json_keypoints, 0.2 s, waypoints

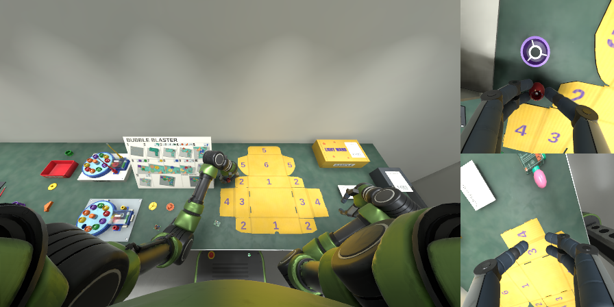R 301 -482 912, 0 0 -100, -94 34 0, 26, tips 0 -23 146, 12 21 147, -12 21 147. L 489 10 778, 0 4 -100, 17 -98 -4, 18, tips 0 19 146, 12 -15 147, -12 -17 147. Base. Head 0 54. Camera 105 -1 1565, 58 0 -81, 0 -100 0
{"right": {"points": [300.9, -481.6, 1032.1, 322.4, -489.4, 912.0, 278.8, -473.8, 912.1], "thumb": [0.0, -22.7, 146.0], "index": [11.5, 20.5, 146.7], "middle": [-11.5, 20.9, 146.9]}, "left": {"points": [488.8, 5.4, 897.9, 491.8, -9.1, 777.3, 485.3, 28.4, 778.6], "thumb": [0.0, 19.1, 145.6], "index": [11.5, -15.3, 146.7], "middle": [-11.5, -16.9, 147.0]}, "base": [0.0, 0.0, 0.000], "head": [0.000, 0.950]}

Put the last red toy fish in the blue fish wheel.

{"right": {"points": [300.0, -480.8, 1032.4, 322.8, -488.6, 912.5, 278.5, -473.4, 912.3], "thumb": [0.0, -22.8, 146.0], "index": [11.5, 20.4, 146.8], "middle": [-11.5, 21.6, 146.9]}, "left": {"points": [489.3, 5.1, 927.8, 490.7, -2.0, 807.5, 486.4, 21.3, 808.4], "thumb": [0.0, 15.0, 144.6], "index": [11.5, -13.1, 145.8], "middle": [-11.5, -13.8, 146.9]}, "base": [-0.5, -0.3, -0.001]}
